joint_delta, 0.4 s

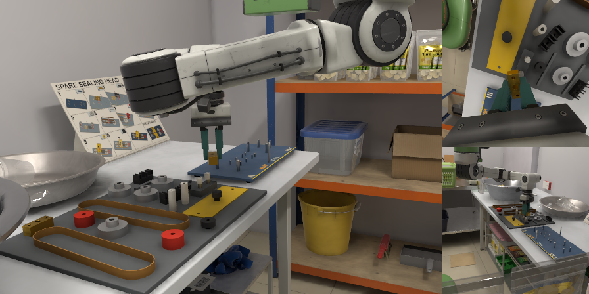R joints -45 80 90 116 -81 -95 -12, 696 -84 99, 0 0 -100, 86 52 0, 22. Torso joints 316. Base. Camera 206 779 348, 46 -86 -23, -88 -47 -4

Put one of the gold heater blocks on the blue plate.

R694497495400510511584490
